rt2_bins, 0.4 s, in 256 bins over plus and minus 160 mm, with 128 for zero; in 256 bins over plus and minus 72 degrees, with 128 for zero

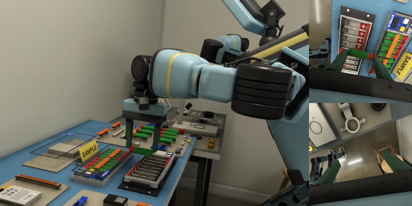R 305 -545 205, 0 0 -100, 0 -100 0, 110. L 393 464 81, 0 0 -100, 99 14 0, 64. Base. Camera 80 1151 341, 38 -91 -18, -91 -40 9

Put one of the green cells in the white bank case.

0 128 128 128 128 128 128 0 103 169 120 128 128 128 119 128 128 128
